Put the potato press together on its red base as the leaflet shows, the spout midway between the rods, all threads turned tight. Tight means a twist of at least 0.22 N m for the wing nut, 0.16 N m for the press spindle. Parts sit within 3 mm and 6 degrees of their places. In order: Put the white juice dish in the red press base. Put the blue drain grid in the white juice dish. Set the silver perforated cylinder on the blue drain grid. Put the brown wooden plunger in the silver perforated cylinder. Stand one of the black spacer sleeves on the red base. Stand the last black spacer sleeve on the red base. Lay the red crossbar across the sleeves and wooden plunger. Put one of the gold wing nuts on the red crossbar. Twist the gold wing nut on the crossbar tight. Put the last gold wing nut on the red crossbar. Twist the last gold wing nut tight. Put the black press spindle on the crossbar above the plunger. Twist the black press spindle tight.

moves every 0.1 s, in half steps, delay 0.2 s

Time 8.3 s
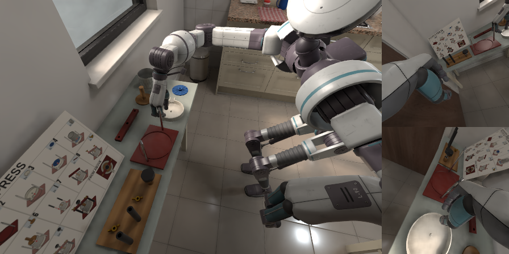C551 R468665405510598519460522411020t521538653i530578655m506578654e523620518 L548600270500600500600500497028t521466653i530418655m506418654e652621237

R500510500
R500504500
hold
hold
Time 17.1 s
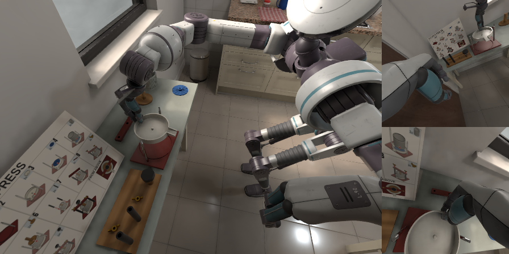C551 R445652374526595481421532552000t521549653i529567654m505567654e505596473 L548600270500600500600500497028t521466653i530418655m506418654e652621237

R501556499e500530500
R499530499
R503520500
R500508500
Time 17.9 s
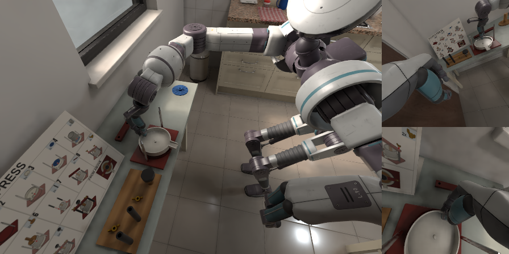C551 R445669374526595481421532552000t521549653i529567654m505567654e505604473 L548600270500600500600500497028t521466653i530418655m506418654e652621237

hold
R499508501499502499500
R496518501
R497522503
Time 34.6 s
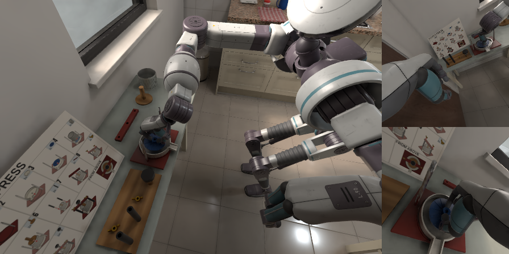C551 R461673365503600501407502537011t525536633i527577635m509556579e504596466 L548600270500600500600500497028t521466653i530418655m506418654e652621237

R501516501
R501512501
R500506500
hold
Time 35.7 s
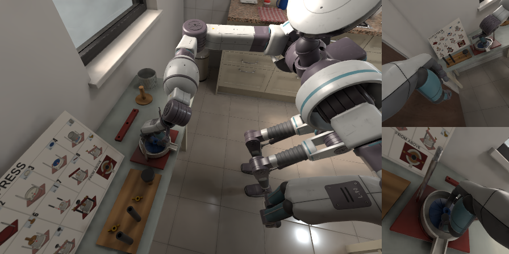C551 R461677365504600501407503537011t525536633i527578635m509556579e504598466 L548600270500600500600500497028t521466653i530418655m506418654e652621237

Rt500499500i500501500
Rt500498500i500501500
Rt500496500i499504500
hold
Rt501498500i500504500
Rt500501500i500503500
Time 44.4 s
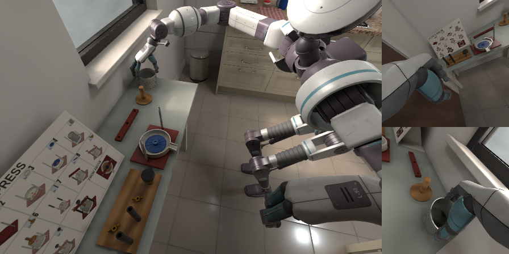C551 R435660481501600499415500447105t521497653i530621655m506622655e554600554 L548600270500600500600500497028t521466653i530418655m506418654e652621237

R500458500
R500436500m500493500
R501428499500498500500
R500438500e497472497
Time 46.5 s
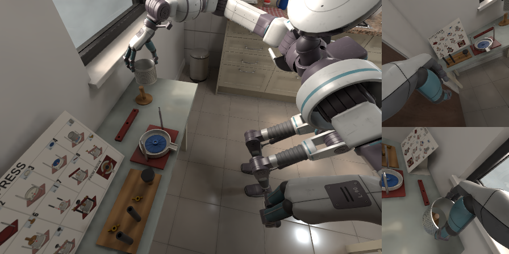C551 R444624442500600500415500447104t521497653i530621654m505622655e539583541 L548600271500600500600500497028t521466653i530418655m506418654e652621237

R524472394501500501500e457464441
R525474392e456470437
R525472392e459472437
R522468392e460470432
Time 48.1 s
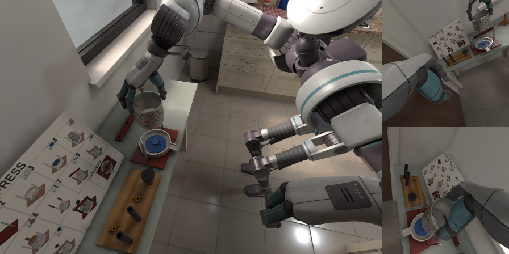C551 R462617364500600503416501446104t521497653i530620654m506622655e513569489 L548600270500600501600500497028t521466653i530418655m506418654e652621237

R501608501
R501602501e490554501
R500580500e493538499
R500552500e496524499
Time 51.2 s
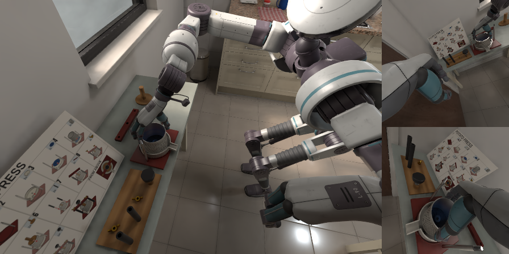C551 R461656364500600501415501447110t521493653i530623654m506623654e509588490 L548600270500600500600500497028t521466653i530418655m506418654e652621237

Rm500505500
Rt500498500i499501500m500502500
R500498500m500499500
R500486500
R500468500m500499500e503474500
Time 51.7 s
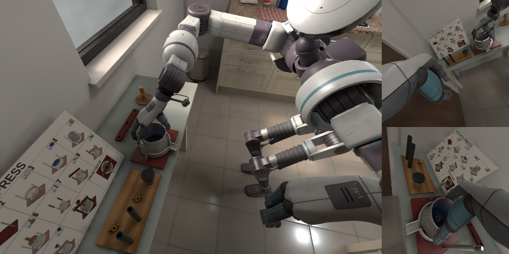C551 R461656364500600501415501447119t521488653i530627654m505628655e509588490 L548600270500600500600500497028t521466653i530418655m506418654e652621237

R500446500
R500430500t500503500i500498500m500499500
R500424500t500506500i500494500m500495500
R499424504500502500500t500509500i500491500m500492500e507458501
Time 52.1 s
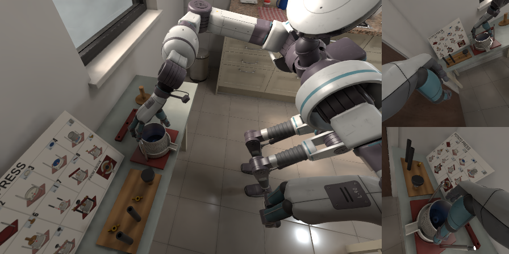C551 R461648364500600501416501446118t521489653i530627654m505627655e510582490 L548600270500600500600500497028t521466653i530418655m506418654e652621237

R496438513500504500500t500510500i500490500m500490500e509464506
R492452525500506500500t500511500i500490500m500489500e510472513
R485472544500506500500t500511500i500490500m500489500
R480488559500506500500t500511500i500489500m500489500
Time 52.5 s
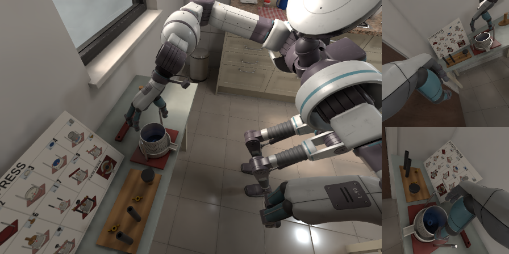C551 R460634366500600501414500448097t522500653i529616655m506618654e512575492 L548600270500600501600500497028t521466653i530418655m506418654e652621237

R476502572499508499500t500511500i500489500m500489500
R474510578500508497500t500511500i500489500m500489500e519508552
R472512579501508499500t500511500i500489500m500488500e523506556
R472510579500508500500t500510500i500489500m500488500e524504555
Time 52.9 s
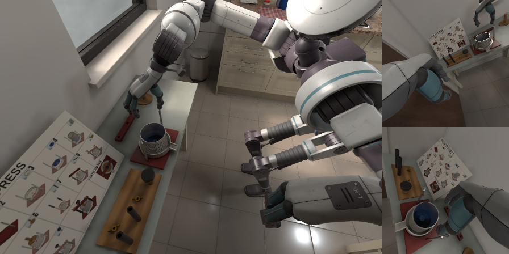C551 R456632378500600501412500453070t522513653i529602655m506604655e515576503 L548600270499600501600501497028t521466653i530418655m506418654e652621237

R474516581500508500500t500509500i500489500m500488500
R472510579500508500500t500509500i500495500m500495500
R472514579500508500500t500507500i500495500m500495500
R472512579500508500500t500502500m500496500e527508549
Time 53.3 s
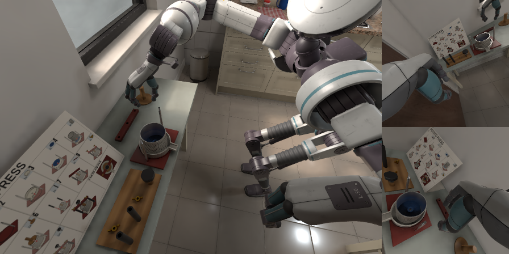C551 R450634395500600501409501458044t522525653i529589655m506590655e520579514 L548600270499600501600501497028t521466653i530418655m506418654e652621237

R474514581500508500500t500498500i500499500m500499500
R475512579500508500500t500503499i500496499m500498499
R474514578500508500500t500501500i501500500m500499500
R472514579500508500500t500502500i500498500e526506537
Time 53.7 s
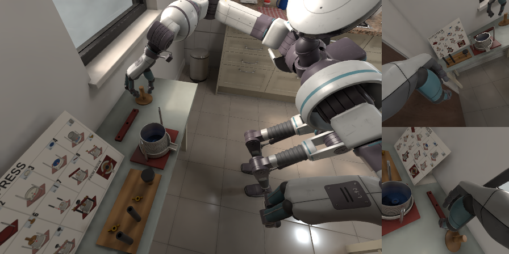C551 R445637412501600500407501463038t522528653i529586655m506587655e526582524 L548600270500600501600501497028t521466653i530418655m506418654e652621237

R472512579500508500500t500507499i500495499m500497500
R474512581500508500500t501514497i500491498m500495499
R474518578500508500500t500499500i500502500m500501500
R475522574500506500500m500502500e521510527
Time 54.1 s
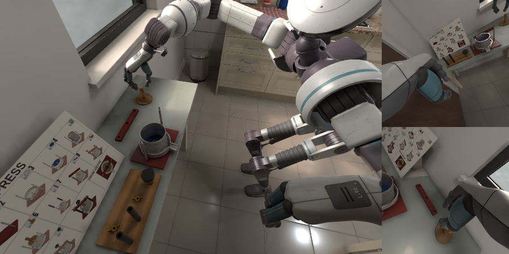C551 R439640429501600500405501468029t522533652i530582654m506584654e532584532 L548600270500600501600500497028t521466653i530418655m506418654e652621237

R480530559500506500500e517514523 Le496504499
R486534542500506500500e513518518
R493536524e506516508 Le499504499
R494524511501504501500
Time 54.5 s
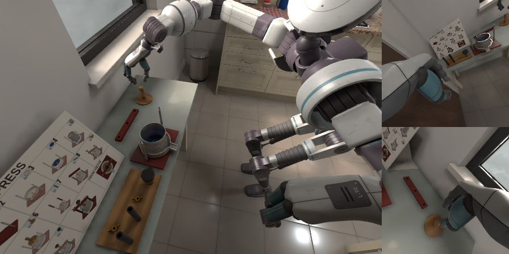C551 R434645443501600499404501473034t522531653i530585654m506585654e536588537 L549600271500600500600500497028t521466653i530418655m506418654e652622237

R499520504
R501522501500502500500
hold
hold
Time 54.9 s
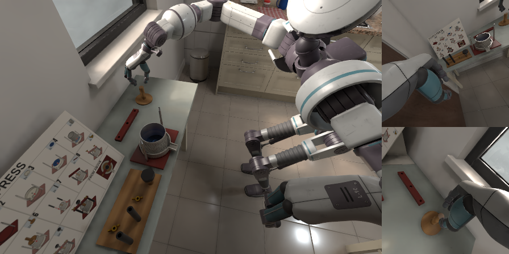C551 R433651445501600500403501475034t522531653i530585654m506585654e536589538 L549600270500600500600500497028t521466653i530418655m506418654e652621237

R500500500
hold
R500500500
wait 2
R500516500
R499534499
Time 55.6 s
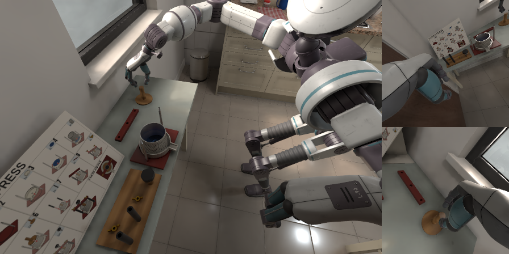C551 R433652445501600500403501476034t522531653i530585654m506585654e536590538 L548600270500600500600500497028t521466653i530418655m506418654e652621237

R499546499
R500544500
R501536501e499508499
R500522500e499504499
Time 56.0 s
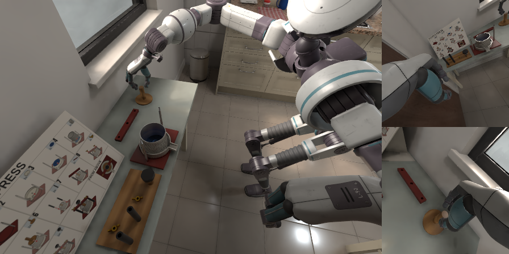C551 R433658445501600500403501476034t522531653i530585654m506585654e535594538 L548600270500600500600500497028t521466653i530418655m506418654e652621237

R499512499
R501512499
hold
hold
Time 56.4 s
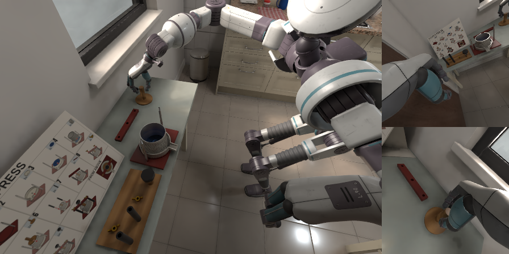C551 R433663445501600500403501476034t522531653i530585654m506585654e535595537 L549600270500600500600500497028t521466653i530418655m506418654e652621237

Rt500501500i500499500m500499500
Rt500504500i500496500m500496500
hold
Rt500504500i500496500m500496500
Rt500503500i500496500m500496500
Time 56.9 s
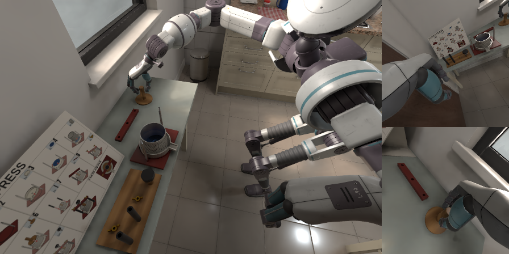C551 R433663445501600500403500476030t522532653i530583654m506583654e535595537 L548600270500600500600500497028t521466653i530418655m506418654e652621237

Rt500503500i500496500m500496500
Rt500503500i500496500m500496500
Rt500503500i500496500m500496500
Rt500498500i500496500m500500501
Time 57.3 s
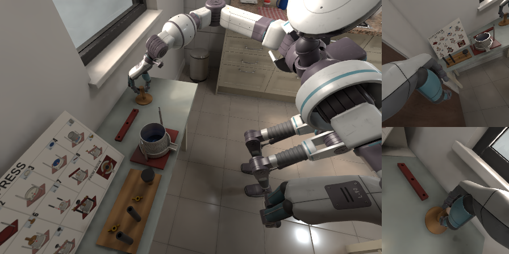C551 R433663445501600500403501476022t522536653i530578654m506578654e535595537 L548600270500600500600500497028t521466653i530418655m506418654e652621237

Rt500499500i501500500m500499500
Rt500507499i500497499m500498499
Rt501514497i500495498m500496498
R500498500t500508499i500496499m500498499
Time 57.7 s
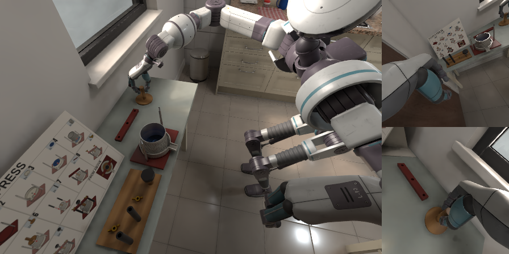C551 R433663445501600500403500476021t522535653i530576655m506577655e535595537 L548600270500600500600500497028t521466653i530418655m506418654e652621237

R499484501t500507498i500495498m500497498
R499466501t500508497i500494498m501496498
R500448500t501511497i499493498m501495498
R501440499e501470499
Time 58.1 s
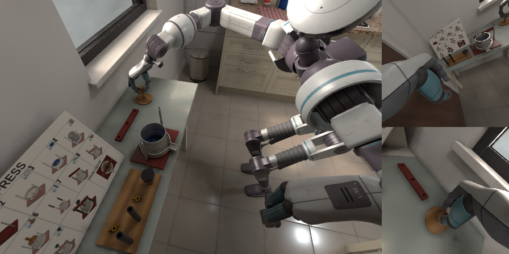C551 R433661445501600500403501476017t522538653i530575654m505577654e535594538 L548600270500600500600500497028t521466653i530418655m506418654e652621237

R500448500t501512497i499493498
R500464500t501514496i500492497m500494498
R500484500t501515496i500491497
hold
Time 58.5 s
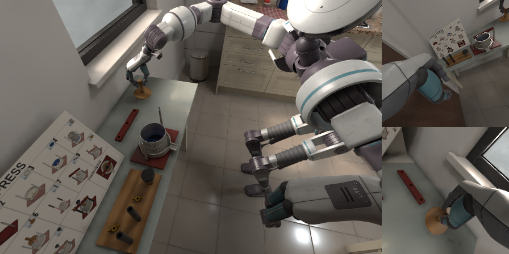C551 R433651445501600500403500476017t522539653i530575654m506577654e536589538 L549600270500600501600500497028t521466653i530418655m506418654e652621237

hold
hold
R503476494
R506454486
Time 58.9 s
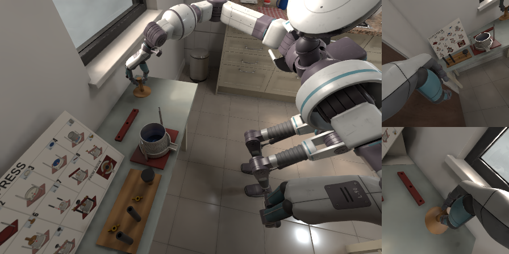C551 R433649445501600500403501476016t522539653i530574654m506577654e536589538 L548600270500600500600500497028t521466653i530418655m506418654e652621237

R513436459e490468484
R521434433e479458468
R528440412e472460461
R532446402e469464452
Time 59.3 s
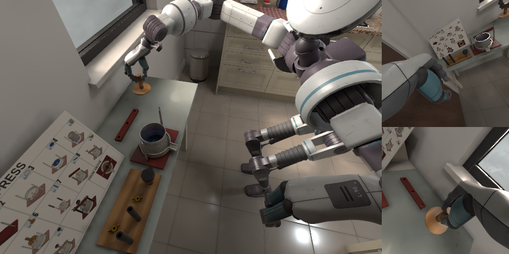C551 R436639438501600500403501476016t521539653i530574654m506577654e534583534 L548600271500600500600500497028t521466653i530418655m506418654e652621237

R535460402e466470446
R532454402e469466446
R533456401e467466439
R533454398e467464434
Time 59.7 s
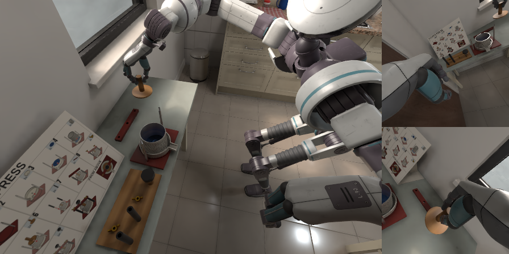C551 R442628417501600500403501476016t521539653i530574654m506577654e527576524 L548600270500600500600500497028t521466653i530418655m506418654e652621237

R535458399e469470432
R533454401e471466429
R533458401e474464427
R533456401e476464422
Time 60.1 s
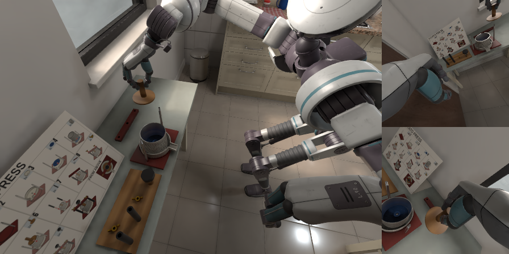C551 R450619396501600500403501476016t521539653i530574654m506577654e521569510 L548600270500600500600500497028t521466653i530418655m506418654e652621237

R533456401501500501500e478464419
R532458402e483462418
R529474411
R527494425
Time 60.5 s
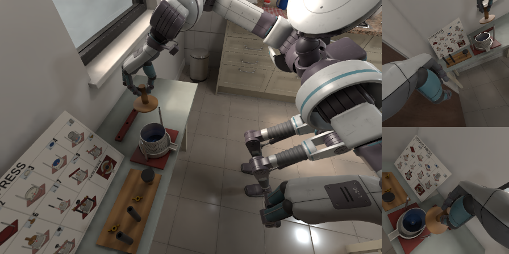C551 R457610375500600501403500476016t521539653i530574654m506577654e516561493 L548600270500600500600500497028t521466653i530418655m506418654e652621237

R515528450
R510560473e487522479
R504584490e487536496
R501592499e487542501
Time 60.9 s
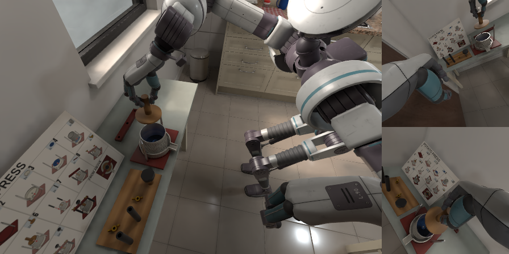C551 R461615364500600501403500476016t521539653i530574654m506577654e513562483 L548600270500600500600500497028t521466653i530418655m506418654e652621237

R499580501e490536504
R500558500
R500534500
R501520501
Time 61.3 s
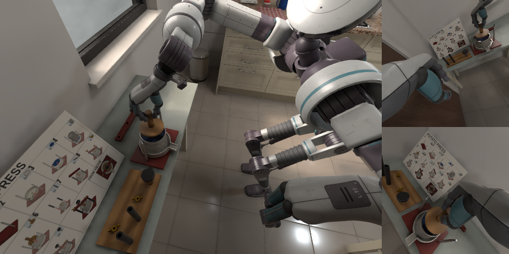C551 R461631363500600501403500476016t521539653i530574654m506577654e511569483 L548600270500600500600500497028t521466653i530418655m506418654e652621237

R500508500
R500502500
hold
hold
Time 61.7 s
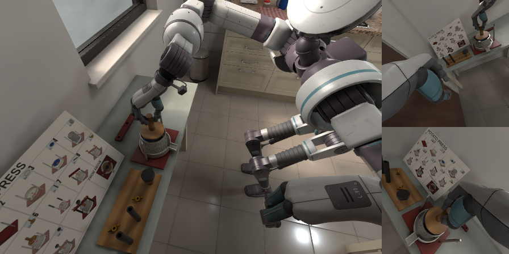C551 R461634363500600501403500476016t521539653i530574654m506577654e510571483 L548600270500600500600500497028t521466653i530418655m506418654e652621237

hold
R500508500
R501518501500500503500
R501526501
R500526500
R500532500e497512500
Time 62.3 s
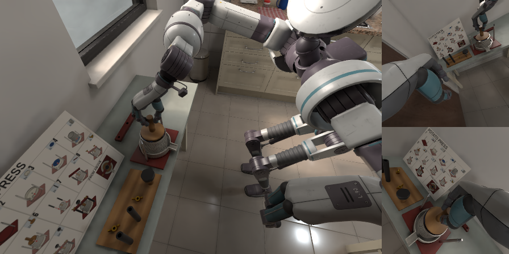C551 R461637364499600501403499476016t521539653i530574654m506577654e510573484 L548600270500600500600500497028t521466653i530418655m506418654e652621237

R500542500e496518501
R500552500e494528500
R500558500e494528500
R500548500
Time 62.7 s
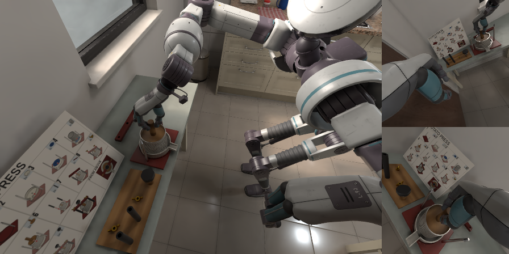C551 R461646364499600501403499476016t521539653i530574654m506577654e509577483 L549600270500600500600500497028t521466653i530418655m506418654e652621237

R500534500t502515496
R500520500
R500512500
R500506500
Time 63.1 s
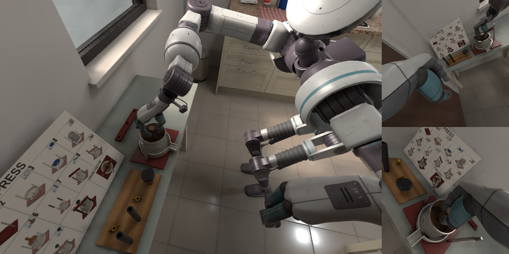C551 R461654363499600501403499476016t522539653i530574654m506577654e508581483 L548600270500600500600500497028t521466653i530418655m506418654e652621237

hold
R500502500
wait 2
Rt501507498i500496499m500497499 L477508500500498500500
Rt499500500i500499500m500499500 L450516499500496500500
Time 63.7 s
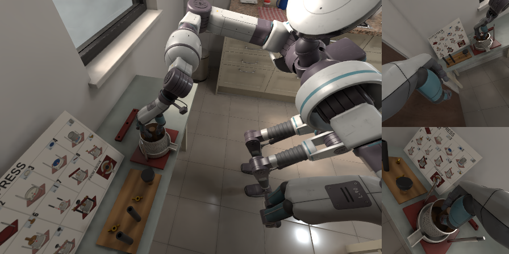C551 R461655363499600501403499476016t522539653i530574654m506577654e508582483 L548600270500600500600500497028t521466653i530418655m506418654e652621237

Rt500499500i500501500m500501500 L422526499500494500500
L405532499500494500500e460462486
Rt500499500i500501500m500501500 L397536499499492501500
Ri500502500m500502500 L394536499499492501500
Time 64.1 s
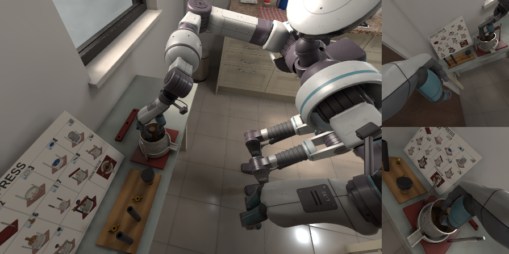C551 R461655363499600501403499476019t522537653i530575654m505578655e508582483 L534604270500600501600500501028t521467653i530418655m506418654e645616235

Rt500495500i500506500m500506500 L391538499499492501500
R500496500t500494500i500508500m500507500 L391538499499492501500
R500478500t500495500m500505500 L391538499500490503500
R500456500t500498500m500501500 L391536499499490504500
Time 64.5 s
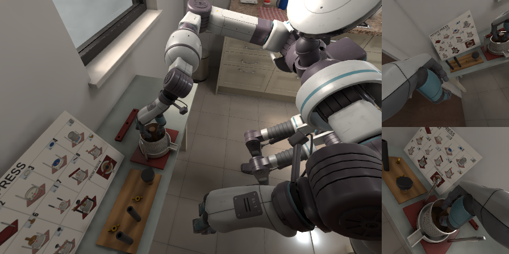C551 R461655363499600501403499476028t522533653i530580654m505583655e508582483 L512612270501600501600499507028t521467653i530418655m506418654e632607232

R500430503e509462508 L393534498497492503500
R500418508t500499500i499502500m500501500e513452515 L393536498497492503500
R500422528t500496500i499505500m500505500e516458527 L391536499500492503500
R502440549e520472551 L391536499500492503500
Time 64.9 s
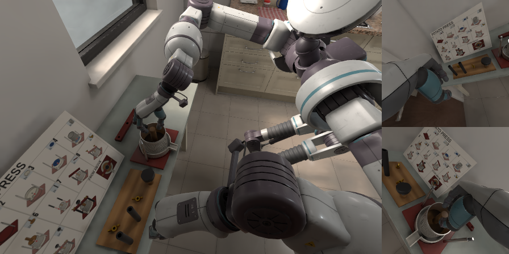C551 R461642364499600500403499476033t521531653i530584654m505584655e510575484 L489619269501600500599499513028t521467653i530418655m506418654e616599231

R500460576499500499500t500496500e526482571 L390536501497492503500
R502474595e532494588 L391536502497492503500
R502482603e539496597 L398542500500492503500
R502486606500500497500e543498596 L408548499500492503500
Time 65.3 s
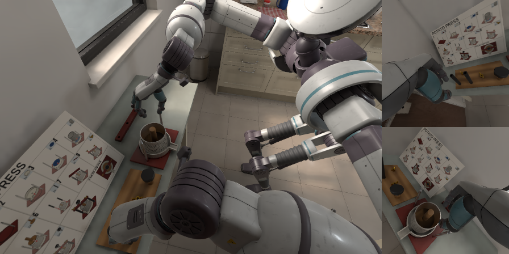C551 R461632379499600500403499476042t521527653i529589654m505589655e515571498 L466627269501600501598499519028t521467653i530418655m506418654e597592234

R502484603e546502593 L435552497497492503500
R502484603e549506590 L462550499
R503486605e551506585 L483540500500496503500
R503484605e556504583 L494526500
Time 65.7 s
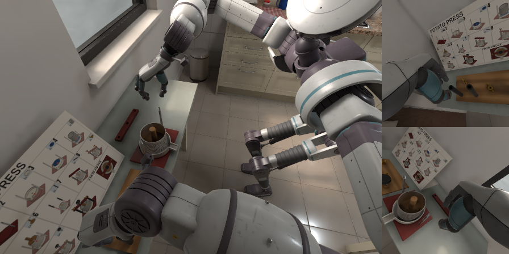C551 R461629401500600500403499476042t521527653i529589654m505589655e524571518 L452637269501600500597499524028t521467653i530418655m506418654e585590237

R505486603e557508579 L499512499e500510500
R502486598e557510573 L500504500
R502492583500500497500e548508556
R499490564
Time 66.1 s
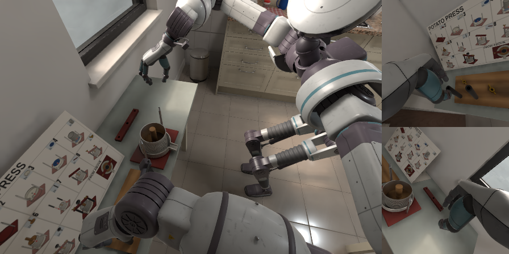C551 R462626422500600499403499476042t521527653i529589654m505589655e537573535 L451641269500600501597500525028t521467653i530418655m506418654e585592237

R502494547
R500496534
R500498520
hold
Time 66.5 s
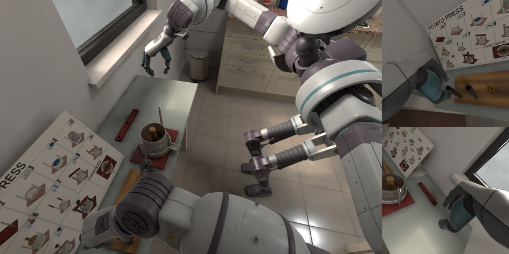C551 R462624433500600499403500476042t521527653i529589654m505589655e543574542 L451641269500600501597500525028t521467653i530418655m506418654e585592237

hold
hold
hold
L500516500
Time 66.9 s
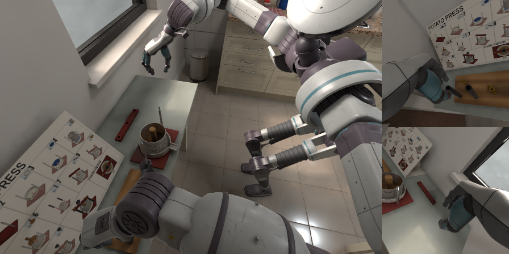C551 R462624434500600499403500476042t521527653i529589654m505589655e544575543 L451641269500600501597500525028t521467653i530418655m506418654e585592237

L499534499
L499544499
L499540499
L500532500
